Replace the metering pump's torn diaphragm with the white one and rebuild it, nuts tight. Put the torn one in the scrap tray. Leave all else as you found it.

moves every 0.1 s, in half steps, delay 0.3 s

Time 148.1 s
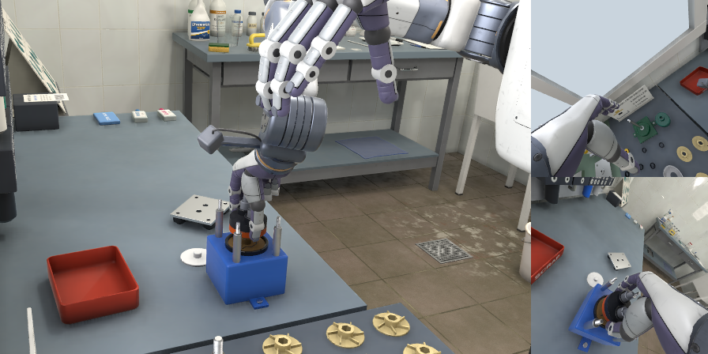C522 R499595444499600502467498594051t515513624i524579625m506580625r490542558l478542552e513512491 L515527369500600500592500540096t515512623i521394624m504394625r487393622l472396602e595509325

R500480500
R500492500
R500498500
Re502494496
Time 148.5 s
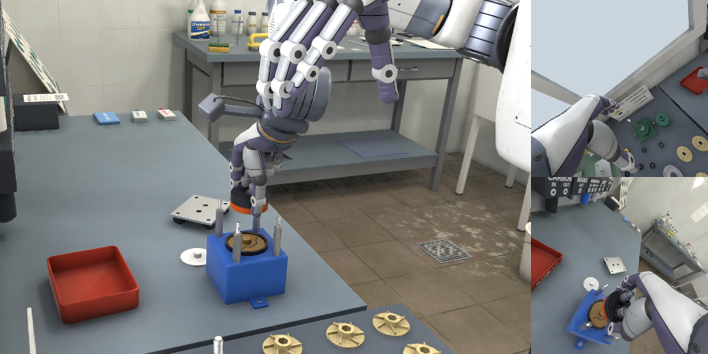C522 R499586444499600502467498594051t515513624i524579625m506579625r490542556l478542551e514507493 L516527369500600500592500540096t515512623i521394624m504394625r487393622l472396602e595509325

hold
hold
R499490506
R494484516500498500500
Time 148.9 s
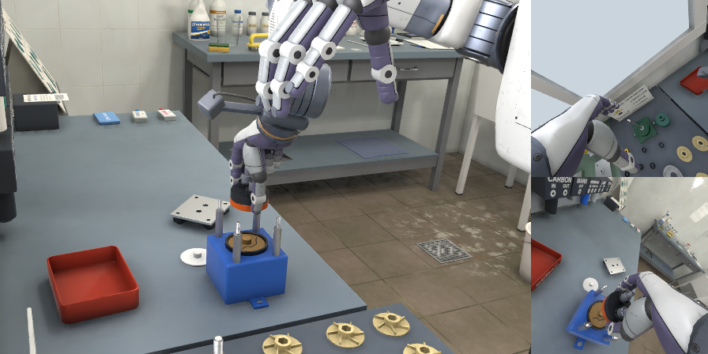C522 R499586444499600502467498594051t515513624i524579625m506579625r490542556l478542551e514506493 L515527369500600500592500540096t515512623i521394624m504394625r487393622l472396602e595509325

R485484542500494500500
R477492569500490500500
R472498594500486500500
R466500607500486500500
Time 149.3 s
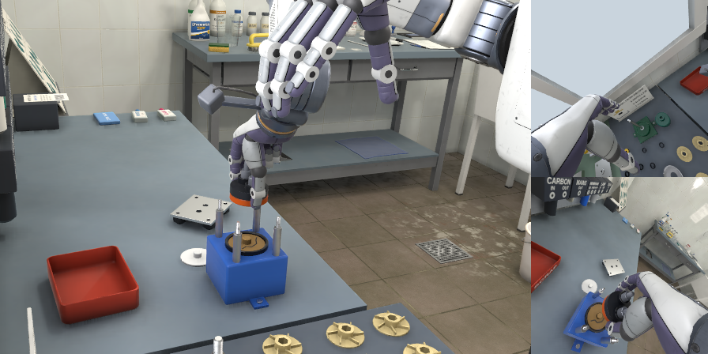C522 R498584446499600502466498594051t515513624i524579625m506579625r490542556l478542551e514505495 L515527369500600500592500540096t515512623i521394624m504394625r487393622l472396602e595509326

R465500608500486500500
R464500607500486500500e529496603
R465500606500486500500
R466498607500484500500
